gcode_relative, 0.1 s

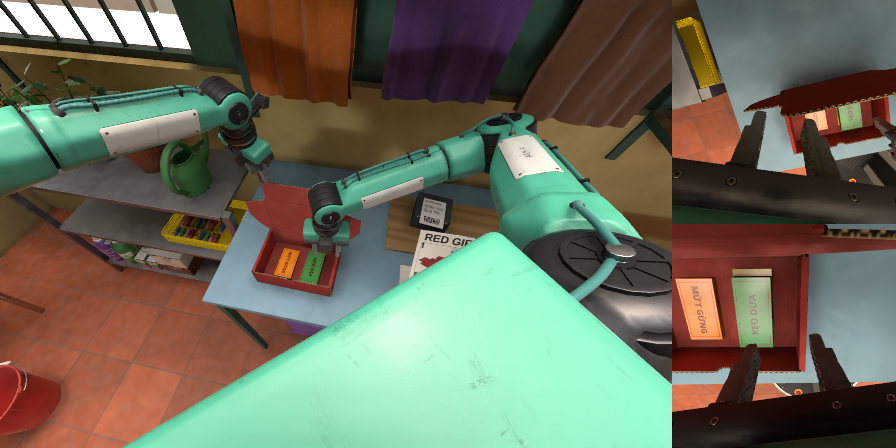R 453 -201 147, 2 1 -100, -54 -84 -2, 48. L 643 -118 324, 14 -13 -98, -91 -41 -8, 35. Base. Head -30 54. Camera 120 -38 791, 51 -29 -81, -50 -87 0

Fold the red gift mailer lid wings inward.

T1 G91 G1 X-9.5 Y-10.6 Z9.5 A0.3 B-0.5 C4.1 S43.2
T2 G91 G1 X-3.2 Y-13.3 Z-0.3 A0.1 B0.1 C-0.8 S34.7
